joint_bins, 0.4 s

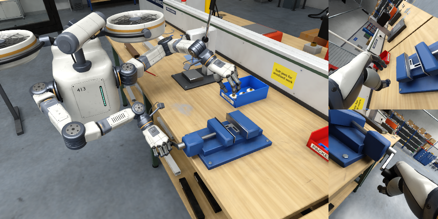R joints 75 -15 -95 91 -159 88 -81, 397 227 890, 26 18 -95, 94 17 29, 0, tips 15 33 125, 20 33 78, 6 34 78, -10 36 102, -21 39 95. L joints 71 118 -55 111 77 -50 17, 359 538 1091, 27 32 -91, -90 -25 -35, 35, tips 15 -22 125, 24 -72 125, 7 -72 125, -10 -40 66, -22 -39 60. Torso joints 521. Camera 1019 -1 1605, -76 28 -59, 38 92 -6

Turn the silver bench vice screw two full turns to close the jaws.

128 128 128 128 128 128 128 11 129 112 128 128 147 168 126 149 160 126 158 142 121 159 140 128 127 128 127 128 128 128 92 128 128 128 128 128 128 128 128 128 128 128 128 128 128 128 128
